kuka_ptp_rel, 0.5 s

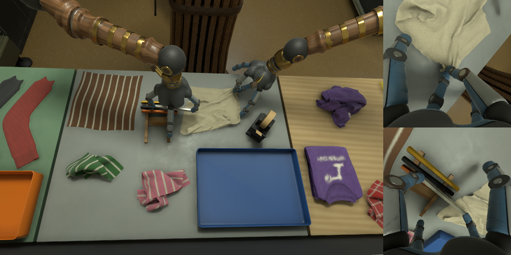R joints 55 57 -115 115 50 -85 -15, 501 -146 52, 0 0 -100, 9 100 0, 144, tips 0 -84 179, 116 0 177, 0 80 179, -119 0 176. L joints 53 82 -147 123 42 -25 -173, 391 143 28, 0 -45 -89, 7 -89 45, 0, tips 0 11 182, 116 0 177, -2 -4 181, -115 0 177. Torso joints 479. Base. Camera 890 -125 800, -37 7 -93, 1 100 7

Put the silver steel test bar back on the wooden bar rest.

R: PTP_REL {A1 2.83, A2 2.83, A3 -0.02, A4 -3.62, A5 2.80, A6 3.57, A7 -9.28}
R: GRIP(129.4)
